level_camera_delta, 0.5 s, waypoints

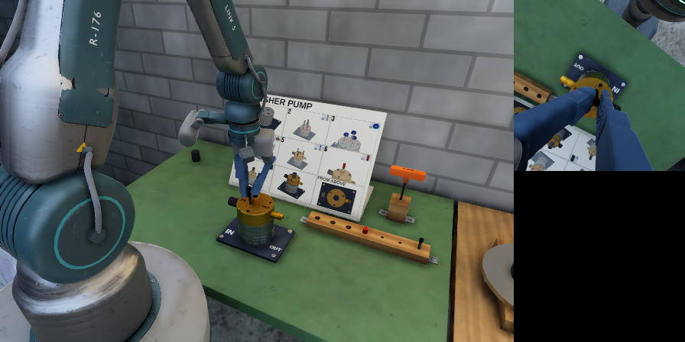R -28 434 630, 1 100 1, -98 1 21, 9. Base. Camera 601, -1 52 85, 100 2 0

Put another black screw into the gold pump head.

R496504500500500501498 B500500500
